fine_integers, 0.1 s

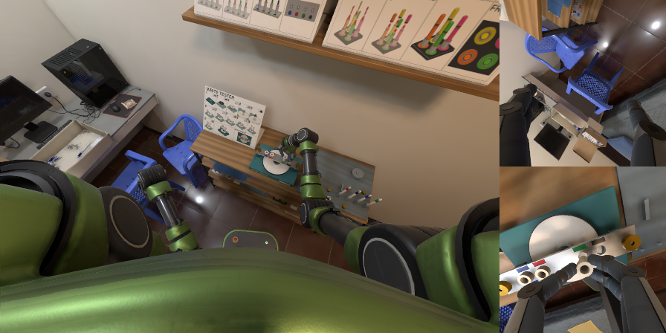R 590 -161 145, -7 -1 -100, -58 -81 5, 14, tips 0 -15 144, 12 16 146, -12 17 146. L 327 461 224, 42 39 -82, -90 5 -44, 126, tips 0 75 145, 12 -74 147, -12 -74 147. Base. Camera 94 6 989, 44 4 -90, 8 -100 0
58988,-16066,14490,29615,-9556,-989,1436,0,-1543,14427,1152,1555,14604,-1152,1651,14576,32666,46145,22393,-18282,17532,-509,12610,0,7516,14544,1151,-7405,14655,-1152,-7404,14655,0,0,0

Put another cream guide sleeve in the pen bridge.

59266,-16256,14128,29822,-9588,-2551,34,0,-347,13981,1152,404,14155,-1152,576,14183,32721,46131,22385,-18280,17527,-515,12610,0,7519,14542,1151,-7410,14652,-1151,-7410,14652,9,6,1
